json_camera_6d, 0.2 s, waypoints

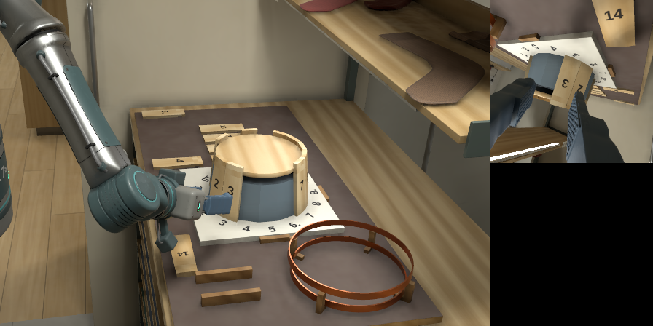R -83 60 1106, 35 4 94, -92 -20 35, 45. Base. Camera 701, 5 -89 -46
{"arm": {"position": [-0.083, 0.060, 1.106], "rotation": [-0.204, 0.978, 0.036, -0.916, -0.204, 0.345], "gripper": 0.045}, "base": [0.000, 0.000, 0.000]}

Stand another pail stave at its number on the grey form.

{"arm": {"position": [-0.083, 0.060, 1.106], "rotation": [-0.204, 0.978, 0.035, -0.916, -0.204, 0.345], "gripper": 0.045}, "base": [0.011, 0.020, 0.000]}
